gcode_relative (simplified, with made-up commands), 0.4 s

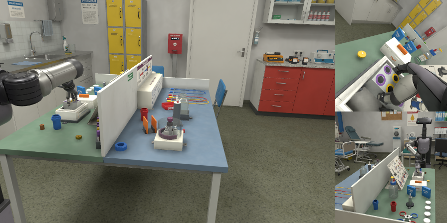R 656 -6 90, -8 7 -99, 100 1 -8, 50, tips 13 9 104, 20 72 105, 5 72 105, -8 36 47. Base. Camera -661 -717 560, 94 8 -34, 10 -99 3

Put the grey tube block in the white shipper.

G91 G1 X0.5 Y0.2 Z-10.3 A0.0 B0.0 C0.0 S35.6
